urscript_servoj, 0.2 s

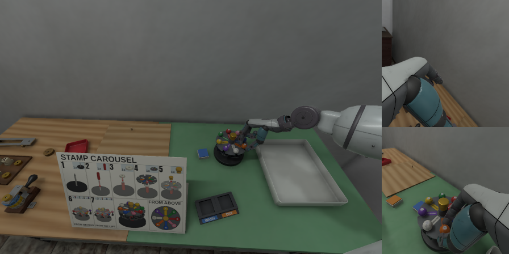R joints 44 83 -45 114 101 -35 6, 555 -355 124, -17 43 -88, 95 31 -3, 9, tips 21 36 153, 23 77 155, 9 55 78. L joints 30 61 42 127 70 -94 82, 537 504 559, 54 -55 -64, -69 -72 5, 83, tips 21 14 152, 22 -126 154, 8 -54 93. Torso joints 505. Base. Head -13 45. Camera 179 -18 677, 69 -16 -71, -22 -97 0
servoj([0.7594, 1.4547, -0.7910, 1.9874, 1.7593, -0.6025, 0.1002]) # right
rq_move(235) # right
set_thumb([0.021, 0.036, 0.153]) # right
set_index([0.023, 0.077, 0.155]) # right
set_middle([0.009, 0.055, 0.078]) # right
servoj([0.5160, 1.0727, 0.7293, 2.2231, 1.2178, -1.6435, 1.4275]) # left
rq_move(77) # left
set_thumb([0.021, 0.014, 0.152]) # left
set_index([0.022, -0.126, 0.154]) # left
set_middle([0.008, -0.054, 0.093]) # left
set_torso([0.505])
set_base([0.000, 0.000, 0.0000])
set_head([-0.2258, 0.7857])

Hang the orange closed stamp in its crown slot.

servoj([0.7361, 1.4979, -0.8216, 2.0799, 1.4590, -0.4843, 0.5041]) # right
rq_move(255) # right
set_thumb([0.022, 0.046, 0.150]) # right
set_index([0.025, 0.067, 0.152]) # right
set_middle([0.009, 0.055, 0.079]) # right
rq_move(76) # left
set_thumb([0.021, 0.013, 0.152]) # left
set_index([0.022, -0.130, 0.153]) # left
set_base([0.000, 0.000, 0.0003])
